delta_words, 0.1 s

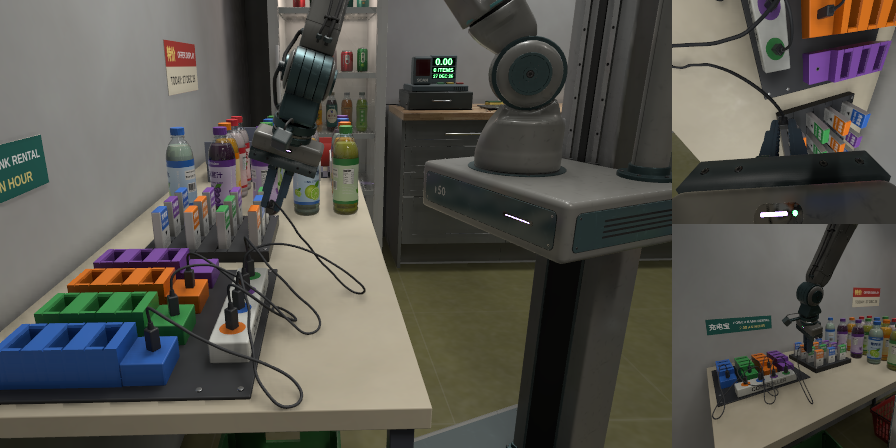R -110 222 836, -31 93 19, -95 -32 1, 12. Base. Camera 357, 0 30 95, 100 0 0

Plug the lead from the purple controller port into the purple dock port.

R left 21 up 5 near 7 tipnear 8 cw 5 close 12 B500500500
